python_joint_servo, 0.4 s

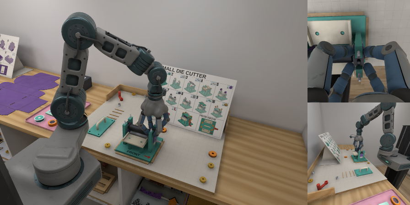R joints -23 78 7 121 1 51 79, 393 -196 135, -1 -1 -100, -70 -72 2, 34, tips 0 -26 157, 26 0 157, 0 26 157, -26 0 157. Torso joints 579. Base. Camera -269 -471 711, 78 33 -52, 42 -91 5
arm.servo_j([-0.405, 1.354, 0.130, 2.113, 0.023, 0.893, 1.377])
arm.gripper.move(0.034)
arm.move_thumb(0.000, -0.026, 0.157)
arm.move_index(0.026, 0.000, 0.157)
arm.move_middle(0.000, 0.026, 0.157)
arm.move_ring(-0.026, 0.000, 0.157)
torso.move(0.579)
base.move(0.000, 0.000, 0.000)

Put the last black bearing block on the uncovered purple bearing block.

arm.servo_j([-0.406, 1.355, 0.129, 2.114, 0.023, 0.893, 1.377])
arm.gripper.move(0.048)
arm.move_thumb(0.000, -0.033, 0.157)
arm.move_index(0.034, 0.000, 0.157)
arm.move_middle(0.000, 0.034, 0.157)
arm.move_ring(-0.034, 0.000, 0.157)
